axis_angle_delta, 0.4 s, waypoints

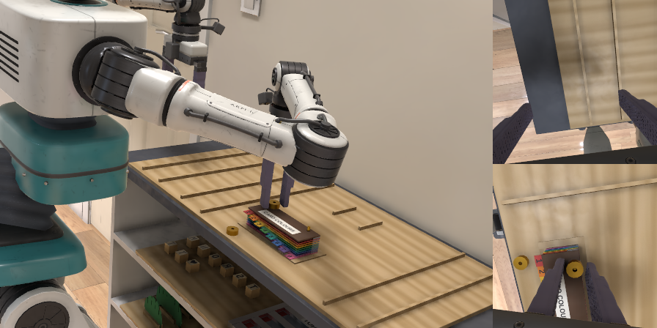R 408 -217 867, 0 0 -100, 96 -27 0, 32. L 410 179 953, 0 0 -100, 0 -100 0, 128. Base. Camera -401 -1131 1399, 58 73 -35, 80 -58 11

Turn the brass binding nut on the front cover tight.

right position: 0.0 0.0 0.0; rotation: 0.00 0.00 1.00 35.5
